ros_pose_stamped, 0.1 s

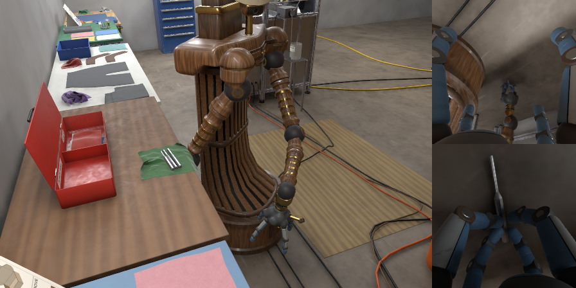R -99 -490 24, -1 0 -100, 53 85 -1, 19, tips 0 -15 171, 22 0 177, 0 23 177, -14 0 172. L 333 -390 410, -17 -3 -98, 79 -61 -12, 195, tips 0 109 179, 110 0 179, 0 -110 179, -110 0 179. Base. Camera 654 -1505 1599, -42 75 -51, 88 47 -3
right_pose: {position: {x: -0.0991, y: -0.4896, z: 0.0243}, orientation: {x: -0.276, y: -0.961, z: 0.002, w: 0.002}}
right_gripper: {position: 0.0189}
right_thumb: {thumb_x: 0.0000, thumb_y: -0.0151, thumb_z: 0.1710}
right_index: {index_x: 0.0224, index_y: -0.0002, index_z: 0.1768}
right_middle: {middle_x: -0.0002, middle_y: 0.0234, middle_z: 0.1770}
right_ring: {ring_x: -0.0144, ring_y: -0.0002, ring_z: 0.1716}
left_pose: {position: {x: 0.3328, y: -0.3901, z: 0.4097}, orientation: {x: -0.892, y: -0.443, z: 0.084, w: 0.026}}
left_gripper: {position: 0.1954}
left_thumb: {thumb_x: 0.0000, thumb_y: 0.1094, thumb_z: 0.1791}
left_index: {index_x: 0.1097, index_y: 0.0001, index_z: 0.1790}
left_middle: {middle_x: 0.0000, middle_y: -0.1100, middle_z: 0.1791}
left_ring: {ring_x: -0.1099, ring_y: 0.0000, ring_z: 0.1791}
base: {forward: 0.0000, left: 0.0000, turn_left: 0.000}

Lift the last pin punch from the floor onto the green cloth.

right_pose: {position: {x: -0.0982, y: -0.4888, z: 0.0206}, orientation: {x: -0.277, y: -0.961, z: 0.001, w: 0.002}}
right_gripper: {position: 0.0483}
right_thumb: {thumb_x: 0.0000, thumb_y: -0.0371, thumb_z: 0.1810}
right_index: {index_x: 0.0310, index_y: -0.0003, index_z: 0.1786}
right_middle: {middle_x: -0.0002, middle_y: 0.0314, middle_z: 0.1790}
right_ring: {ring_x: -0.0374, ring_y: -0.0002, ring_z: 0.1805}
left_pose: {position: {x: 0.3326, y: -0.3901, z: 0.4100}, orientation: {x: -0.892, y: -0.443, z: 0.084, w: 0.026}}
left_thumb: {thumb_x: 0.0000, thumb_y: 0.1093, thumb_z: 0.1791}
left_index: {index_x: 0.1096, index_y: 0.0001, index_z: 0.1791}
left_middle: {middle_x: 0.0000, middle_y: -0.1099, middle_z: 0.1792}
left_ring: {ring_x: -0.1098, ring_y: 0.0000, ring_z: 0.1792}
base: {forward: -0.0001, left: -0.0001, turn_left: 0.000}
